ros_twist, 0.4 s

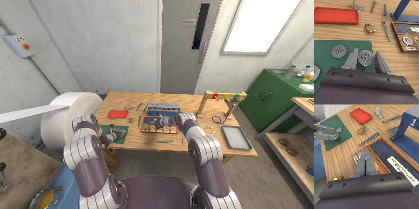R 594 72 943, 35 74 -58, 90 -44 -2, 7. L 526 337 904, 78 -17 -60, -22 -98 -1, 49. Base. Camera 27 6 1706, 73 2 -69, 4 -100 0

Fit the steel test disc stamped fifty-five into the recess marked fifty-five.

right_twist: {linear: {x: -0.002, y: -0.193, z: 0.026}, angular: {x: 0.10, y: 0.14, z: -0.64}}
right_gripper: {position: 0.000}
left_twist: {linear: {x: 0.026, y: -0.196, z: 0.096}, angular: {x: -0.01, y: -0.01, z: -0.32}}
left_gripper: {position: 0.039}
cmd_vel: {linear: {x: 0.000, y: 0.000}, angular: {z: 0.000}}
